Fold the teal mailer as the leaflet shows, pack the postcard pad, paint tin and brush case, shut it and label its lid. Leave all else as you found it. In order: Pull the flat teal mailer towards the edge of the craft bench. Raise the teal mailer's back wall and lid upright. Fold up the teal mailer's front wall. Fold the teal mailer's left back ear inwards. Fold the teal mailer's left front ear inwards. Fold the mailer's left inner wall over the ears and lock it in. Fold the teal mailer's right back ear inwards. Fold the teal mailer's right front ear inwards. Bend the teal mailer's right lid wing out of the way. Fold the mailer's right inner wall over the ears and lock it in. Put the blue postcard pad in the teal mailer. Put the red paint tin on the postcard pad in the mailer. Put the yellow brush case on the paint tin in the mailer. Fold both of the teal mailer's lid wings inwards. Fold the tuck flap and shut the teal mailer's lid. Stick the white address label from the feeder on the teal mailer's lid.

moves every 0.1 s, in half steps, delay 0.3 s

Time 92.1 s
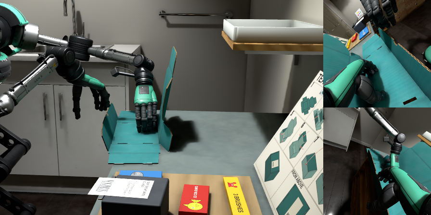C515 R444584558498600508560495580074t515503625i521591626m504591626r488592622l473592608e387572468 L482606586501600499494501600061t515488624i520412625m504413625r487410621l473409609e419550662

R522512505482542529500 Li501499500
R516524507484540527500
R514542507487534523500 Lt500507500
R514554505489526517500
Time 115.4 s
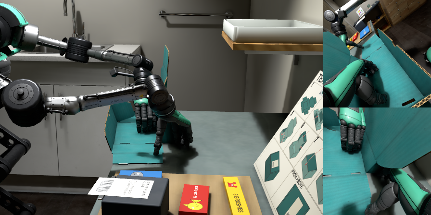C515 R505607537492600503560502580096t515489623i521603625m504606625r487606622l473601604e417564496 L482606585501600499492501600070t515496624i522410625m504411625r487410621l473409609e418552662

R506504508
Ri501505498 Lm497484502
Li499502501
hold
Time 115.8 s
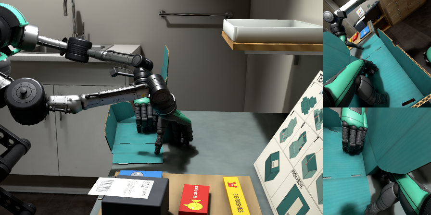C515 R506607540492600503557502582096t515489623i521605625m504606625r487606622l473601604e418563498 L482606585501600499492501600070t515496624i522410625m504411625r487410621l473409609e418552662

hold
hold
Li499502500
R506508498
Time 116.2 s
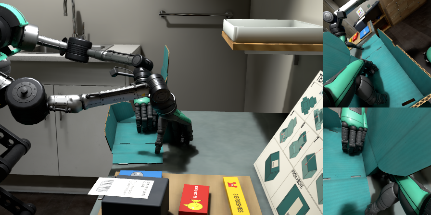C515 R506607540492600503557502582096t515489623i521606624m504606625r487606622l473601604e418563498 L482606586501600499492501600071t515496624i521410626m504411625r487410621l473409609e418552662

R506508496i500503499
hold
Lm497484501
Li499502499
Rt500505501i500499500m499497500r500498500l499497501 Lm497483501
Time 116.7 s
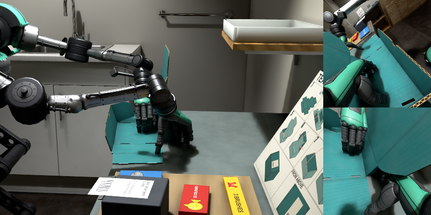C515 R506607540492600503557502582096t515489623i521607624m504606625r487606622l473601604e418563498 L482606586501600499492501600071t515496624i521410626m504411625r487410621l473409609e418552662

R505506488500504502500t500509501i500492501m499494500r500493500l499496502
R501504476500510502500i500490502r500494500 Li500501500
R494502468502516502500t500505500i500491501m500493500r500495500 Li501499500
R488502467502520504500i500495501m500494501r500496500e474510458
R482502469502524506500t500512501i500492501r500496500 Li501498501m497484502
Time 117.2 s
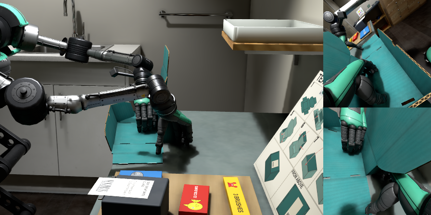C515 R506607539492600504559502581092t515495624i521602624m504603625r487601622l473596607e418563498 L482606586501600499492501600070t515496624i520412625m504410625r487410621l473409609e418552662

R475502475504530504500t499500500i500499500l500502499
R467500478504534504500t500498500m500499500
R461496482502536504500
R455486487502540504500
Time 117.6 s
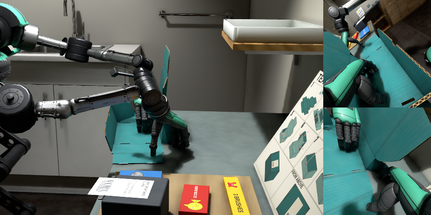C515 R502606532491599506571502570076t515503625i521593626m504596625r487596622l472595607e412566489 L482606586501600499492501600070t515496624i521411625m504410625r487410621l473409609e418552662

R446474493504546504500
R440458499502540504500
R438444502500528506500 Li500498499
R443434519497514512500 Lm497484501
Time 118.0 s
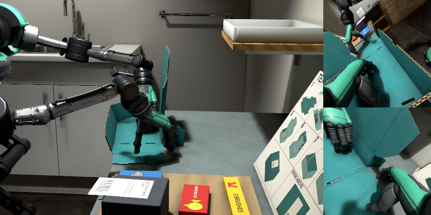C515 R492603529492599511588502547082t515499625i521595625m504596625r487596622l473594607e402570479 L482606586501600499492501600070t515496624i521412626m504410625r487410621l473409609e418552662

R448432537495502518500
R451448557495494520500
R448470571495490522500 Li500501500
R447488577495490522500
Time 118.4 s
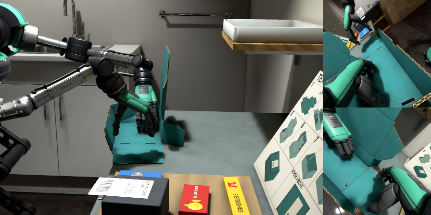C515 R477589533488599511595508530082t515498625i521595625m504595625r487596622l473594607e396567471 L482606586501600499492501600071t515496624i521410625m504411625r487410621l473409609e418552662

R449500579495490520500
R460514576493492520500
R470524568491492523500
R485542545493496522500
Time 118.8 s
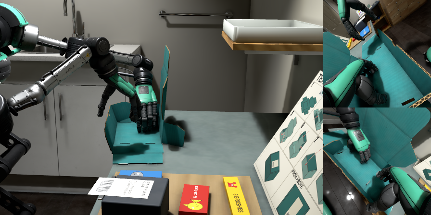C515 R464584549474596505591523535082t515498625i521595625m504595625r487596622l473594607e404567479 L482606586501600499492501600071t515496624i521411625m504411625r487410621l473409609e418552662

R499560522495498518500
R510560505497500510500
R520546499
R528532500
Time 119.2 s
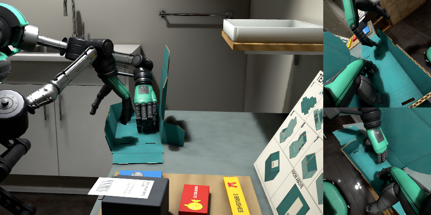C515 R459592559460592499585537536082t515498625i521595625m504595625r487596622l473594607e408570488 L482606586501600499492501600071t515496624i521411625m504410625r487410621l473409609e418552662

R532524500
R532518500
R530514500
R524516499
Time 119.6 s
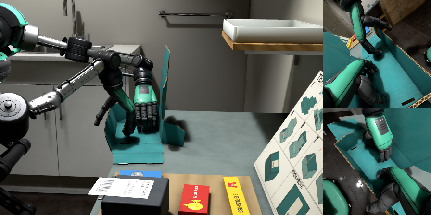C515 R462599559459591498585539536082t515498625i521595625m504595625r487596622l473594607e408571489 L482606586501600499492501600071t515496624i521411625m504410625r487410621l473409609e418552662

R516522499
R510526499t499504500
R504532496r500501500
R502532496t499504500m500505500
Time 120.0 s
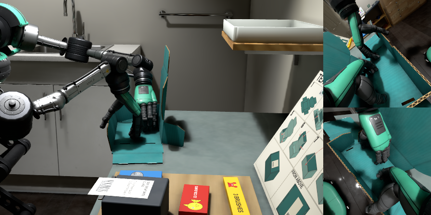C515 R467601559459591498585539536084t516495624i521595625m504594625r487596622l473594607e410571491 L482606586501600499492501600071t515496624i521411625m504410625r487410621l473409609e418552662

Rt499504501r500505500 Lm497485502
Rm499508501 Lm498485502
Rt499503501m499509501r500507500
Rm499510501
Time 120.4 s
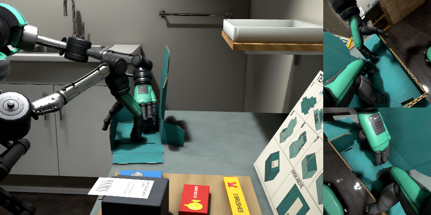C515 R468602560462593499586535537079t515498624i521594625m504590625r488592621l473594607e409571491 L481606586502600500492500600071t515496624i521411625m503410625r487410621l473409609e418552662

Rt499502501i500502500m499511501r499508500
Rm499512501r499509500 Lm499485502
Rm499513500r499510500 Le501514488
Rm499514500 L502530498e495534482
Rt500502500i500502500m499515500r499511499 Le491546475
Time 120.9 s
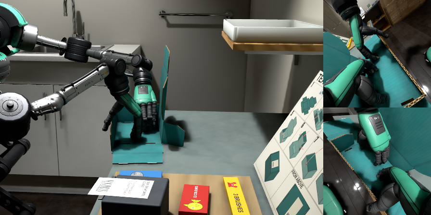C515 R467602560463593499586535536079t514499625i521595625m504590625r488592622l473595607e409572491 L481606586502600500492501600071t515496624i521411625m503410625r487410621l473409609e418552662

Rm499516500 Lm499486502e492550471
Rm499517500r499512499 Le490548469
L502532498m500486502e490548465
Rm499518500r499513499 Le490546461
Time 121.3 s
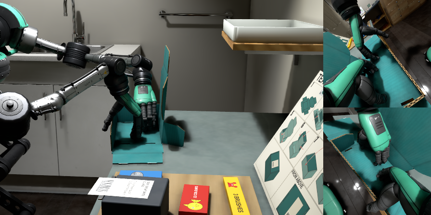C515 R467602560463593499586535536078t514500625i521595626m504591625r488593622l473595607e409571491 L481606586502600500491501600071t515496624i521411625m503410625r487410621l473409609e416560659

Rt500500499m498519500 L500532496t500499500e490544459
Rt500499500m498520500r499514499 L500522496t500505500i500495500m500480500r500495500l500495498e494530468
Rt500499499m498520499r499514498 L502504496t500510500i500491501m501473499r500490500l500492497e503508478
Rm498521499r499515498 L504484494508502506500m502473498l499492497
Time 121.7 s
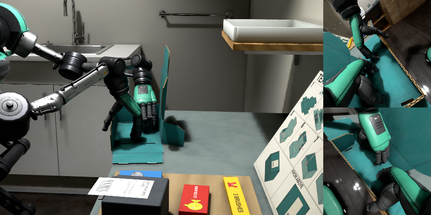C515 R467602560463593499586535536078t515500625i521595626m504592625r488593622l473595607e409571491 L482606586502600499491501600071t515496624i521411625m503410625r487410621l473409609e414567655

Rt501499500m498522499 L506464494t500505500i500495500m501484497
Rm498523498r499516498 L508440498m500508500
Ri500499500m498522499r499514498 L506424500m500514502
L501426516500494502500m500515501
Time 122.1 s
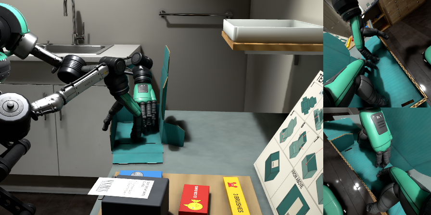C515 R468602560463593499587535536080t515499624i521596626m504592625r488594622l473595607e409572491 L481603585500600502491498600096t515505624i521402626m504385624r487401622l472401605e413571651

Rm499518499 L492442542498488502500
Rm499517499r498508498 L484464573496480502500m500504500
L476482595494474500500
Rt499501500m499516500r498506498 L468496600494474500500
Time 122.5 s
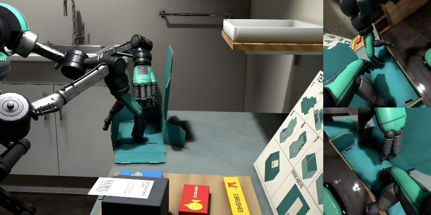C515 R468602559464593499587534536083t516498624i521595626m504598625r488600622l473595607e409571491 L480586589500600502487498599091t515506624i521401625m504399625r487400622l472402606e415565655

L462504598494474500500
Rm500516500r499504499 L457512592496474498500
Rr499502500 L451518587496474498500
Rm500516500r500501500 L445524583494478498500
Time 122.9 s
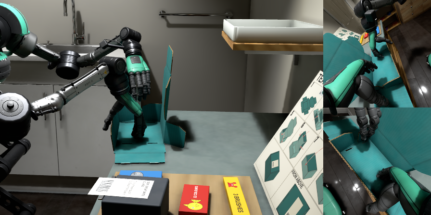C515 R468602560464593499587533536083t515498624i521595626m503597625r487602621l473595607e409571491 L472583610501600498469503595090t515506624i521401625m504401625r487400622l472402606e402569672

Rr500499500 L441528579494480498500
Rr500499501 L442532573490486499500e386470566
Rr500498501 L444536567484496497500e389460556
Rr500497501 L448540561476506495500e394478532
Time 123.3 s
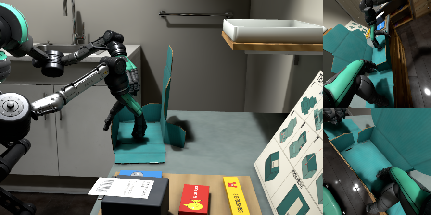C515 R468602560464593499587533536083t515498624i521595626m504596625r487601621l473595607e409571491 L462586626505600494454507589090t515506624i521401625m504401625r487400622l472402606e386570685

Rm500516501r500496501 L451550555465518488500e404526494
Rr500495501 L455560551455522481500e416568459
Rr500494501 L462568538447516475500e428588436
Rm500516500 L469570518443506473500
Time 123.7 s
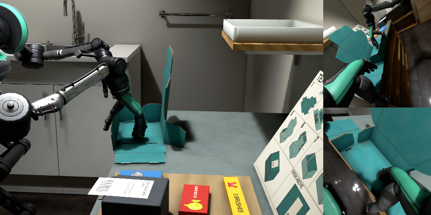C515 R469602560464593499587533536082t515498624i521595626m504596625r487601621l473595607e409571491 L450593639510597480454522586090t515506624i521401625m504401625r487400622l472402606e362564696

Rt499502501r500499500 L476572499443492475500
L481572483447482477500
L489576475457478481500
L497578476469478486500
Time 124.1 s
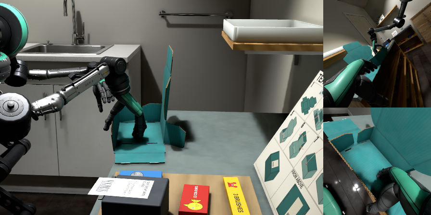C515 R469602560464593499587533536082t515498624i521595626m504595625r487595622l473595607e409571491 L442605645525579444469561573090t515506624i521401625m504401625r487400622l472402606e346580684

Rt500502500 L511572475480482491500
L525560475490488495500
L541534476498492498500
L551512477e532508494
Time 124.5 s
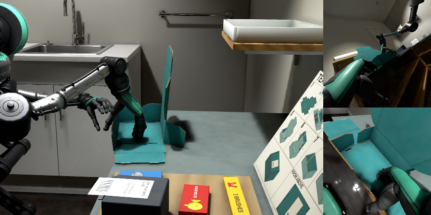C515 R469602560464593499587534536082t515498625i521595626m504596625r487595622l473595607e409571491 L440619640545556430470583547090t515506624i521401625m504401625r487400622l472402606e339593665

L555500479502498502500e538506500
Rt500501500 L551500483e536506500
L531500490e520504499
L512502497500498500500e506500500
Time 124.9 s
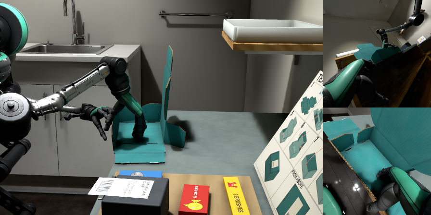C515 R469602560464593499587534536081t515499625i521595626m504596625r487595622l473595607e409571491 L450625635549553431469585543090t515506624i521401625m504401625r487400622l472402606e347598659

Rm499516501 Le498498500
hold
hold
Rt500500499 L504502500
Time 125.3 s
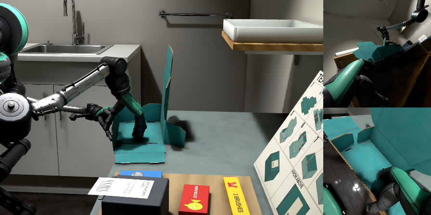C515 R469602560464593499587534536081t515499625i521595626m504595625r487595622l473595607e409571491 L454625633550553432469585543090t515506624i521401625m504401625r488400622l472402606e349598659

hold
L504504500
Rt499500500
L504502500
Rt499500501
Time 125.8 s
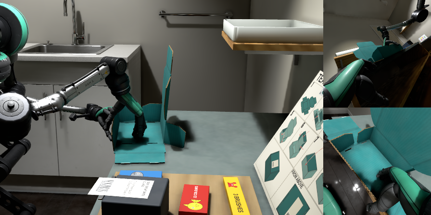C515 R469602560464593499587533537081t515499624i521595626m504595625r487595622l473595607e409571491 L454625633550553432469585543090t515506624i521401625m504401625r488400622l472402606e349598659

Lt500498500i500501500m500501500r500501500l500502501
L506482498t500493500i500507500m500507500r500507500l500506503
L512454495502500502500t500488500i500512500m500512500r500512500l500511503
L523440491506502504500t500488500i500512500m500512500r500512500l500511502
L533438490508504506500t500496500i500501500m500502500r499505500l500505501
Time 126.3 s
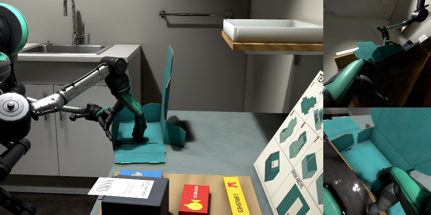C515 R469602560464593499587533537083t515497624i521595626m504595625r487595622l473595607e409571491 L454625634550553432469585543088t515504624i521401625m504401625r488401622l472403606e349598659

Rm500516500 L541442490512512509500t500488500i500506500m500503500r499505500l500502500
Rt500501500 L545444487515520511500t501475497i500513499m500506499
L547444483517526511500t502463492i499521498m499509498
L545448481519530511500t500505500i500501500m499501500
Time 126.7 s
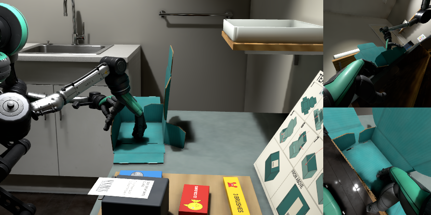C515 R469602560464593499587533536083t515498625i521595626m503596625r487595622l473595607e409571491 L458612632547557433467582547066t515493624i521412626m505414625r488413622l472414609e350596662

Rm501514501 L541450478521534511500i500493501
L536450474522534509500m500495502
Rm502514501 L536452468520534507500
L536456462520534505500
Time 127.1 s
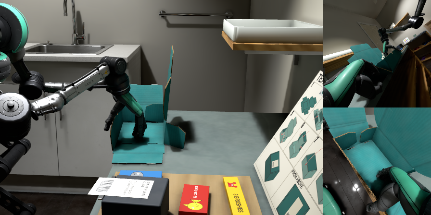C515 R469602559465594499587533536082t515499624i521595626m503596625r487595622l473595607e409571491 L466601628528569434473572564036t516473623i521424625m504420624r487417622l472415609e365590672

L537460456522532505500
L535464452524526503500
L527466449526516501500
L517470453528506502500
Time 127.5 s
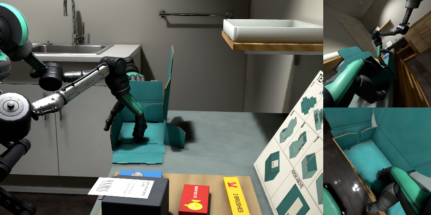C515 R469602559465594499587533536082t515498624i521595626m504596625r487595622l473595607e409571491 L472591621508580441489560579055t515488624i521418626m504418626r487417622l472415609e386582674

Rm502514501 L511482453532500502500m499498499
L509496450534500502500
Rm502513501 L511514453534500502500i500497500e531478488
L514528459532500502500i500494500e529480484
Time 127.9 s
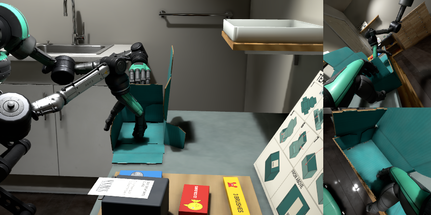C515 R469602559465594499587533536082t515498624i521595626m504596625r487595622l473595607e409571491 L476584611501592460496540592054t515488624i521421626m504419625r487417622l472415609e401573669

L516538469528500502500
L513540481522500501500i500494500m501501500
L510540493518500501500
L512540501516500501500i500501500
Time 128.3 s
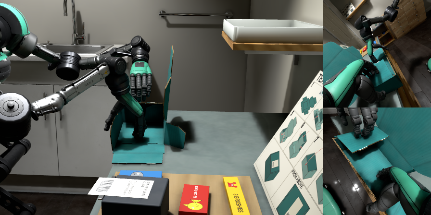C515 R469602559465594499587533536082t515498624i521595626m504596625r487595622l473595607e409571491 L478588603500598483497517598056t515489624i521419625m503416625r487417622l472415609e408568666

Rm501512501 L514540507512500501500m500500502
L516534509510502501500
L512524509
Li500501500
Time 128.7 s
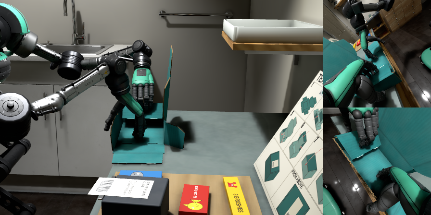C515 R469602559465594499587533536082t515499624i521595626m504596625r487595622l473595607e409571491 L479595602500600493497507600057t515489624i521416625m504417625r487417622l472415609e409568664

hold
Lm499502500
Lt500499500m499501500r500501500l500502500
Rm501512502 L508506502502502500500t500495500r500505500l500506500
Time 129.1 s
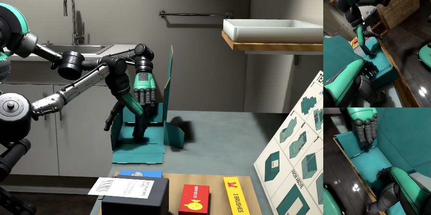C515 R469602559465594499587533536082t515499624i521595626m504596625r487595622l473595607e409571491 L480598603500600496498504600057t515489624i521417625m504417626r487417622l472415609e410568662

L512506503502504500500i499500500l500506500
Rm500511502 L514506503502506500500t500495500i499500500r500505500l500506500
L514506503502506500500t500496500i500501500m500501499r500499500l500506500
L512506503502504500500t499496500i501500500r500499500l500506500
L514506503502504502500l500506500
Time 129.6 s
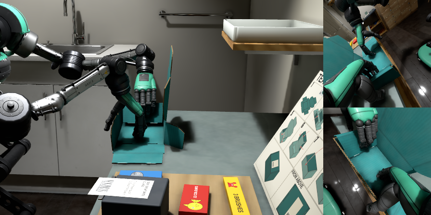C515 R469602559465594499587533536082t515499624i521595626m504596625r487595622l473595607e409571491 L481598604500600497500503600053t515485624i521417625m504417626r487420622l472421609e411567662

L514506503502506502500t500497500m501500500l500506500
Rm501511501 L514508501502506500500t500497500l500505500
L514508501502504500500t500497500l500501500
L514508503502504500500t500497500m499500500l500499500
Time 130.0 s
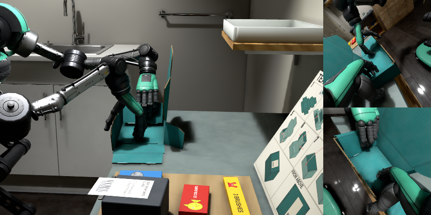C515 R469602559465594499587533536082t515499624i521595626m504596625r487595622l473595607e409571491 L483599604499600498504502600050t515481624i522416625m504417625r487419622l472428609e413566660

L512508503502504500500t500497500m499500500
L512508503502504500500t500497500i499501500
L510506503502504500500t500497500
Lt500497500i499501500
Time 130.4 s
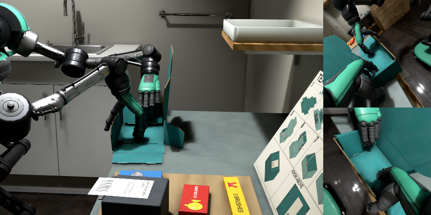C515 R469602559465594499587533536082t515499624i521595626m504596625r487595622l473595607e409571491 L485600604500600499508501600047t515477624i522415625m504416625r487419622l473429609e415564657

L506508500t500497500i500501500
L506512500t500497500
L504518500t500497500i500501500
L504520500t500497500
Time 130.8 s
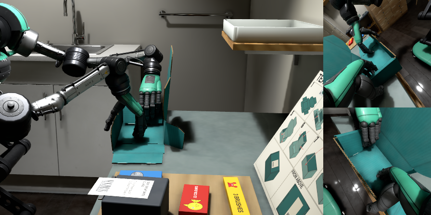C515 R469602559465594499587533536082t515499624i521595626m504596625r487595622l473595607e409571491 L486600604500600500511500599043t515473624i521415625m504416625r487419622l473429609e416563656

L504518502t500497500
L502518502
L502518502t500498500
Rm501510502 L504518500t500498500
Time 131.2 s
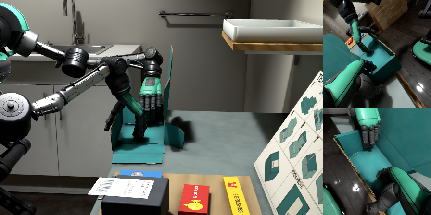C515 R469602559465594499587533536082t515499624i521595626m504596625r487595622l473595607e409571491 L486603604500600500510500599040t515470624i521415625m504416625r487419622l473429609e416564656

L504514500
Lt499498500
Lt499498500
Lt500498500
